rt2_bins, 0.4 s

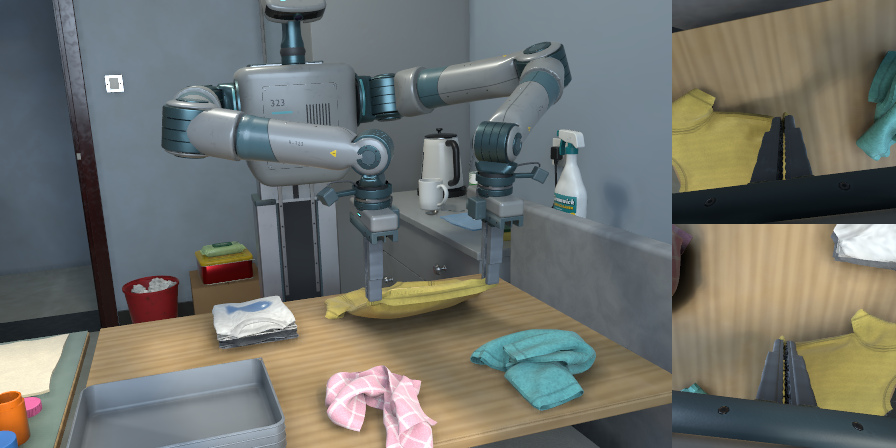R 640 31 96, -10 0 -100, -99 -5 10, 4. L 628 265 95, -10 0 -100, 99 5 -10, 4. Base. Camera 1679 -246 478, -95 20 -23, 21 98 -5

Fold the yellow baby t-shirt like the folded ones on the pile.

0 157 129 98 130 120 128 243 157 129 98 128 120 128 243 128 128 128
